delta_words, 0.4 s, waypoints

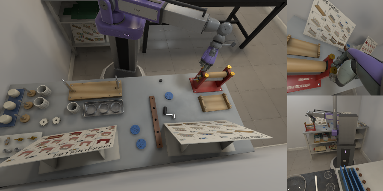R 435 668 526, 1 100 0, -42 1 -91, 18, tips 14 29 122, 24 60 122, 6 63 122, -8 28 65, -17 31 56. Base. Camera 1705, 6 90 43, 100 -7 0

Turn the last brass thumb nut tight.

R left 2 up 1 near 2 cw 33 tipleft 1 close 15t503514496i500496499m500497499r500501498l501500502 B500500500
